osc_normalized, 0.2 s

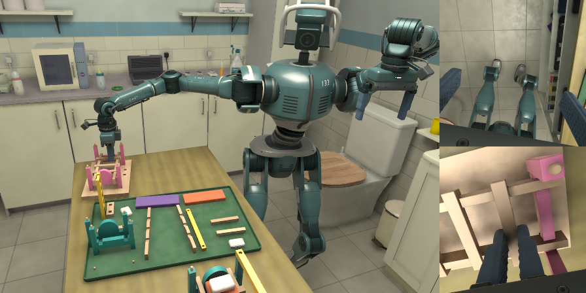R 76 -746 77, 0 0 -100, -100 -9 0, 12. L 477 62 406, 0 0 -100, 0 -100 0, 110. Base. Camera 1202 -458 691, -88 11 -45, 11 99 4

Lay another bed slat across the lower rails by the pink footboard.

[-0.001, 0.001, -0.028, 0.000, 0.000, 0.000, 0.85, 0.000, 0.000, 0.000, 0.000, 0.000, 0.000, -1.00, 0.000, 0.000, 0.000]
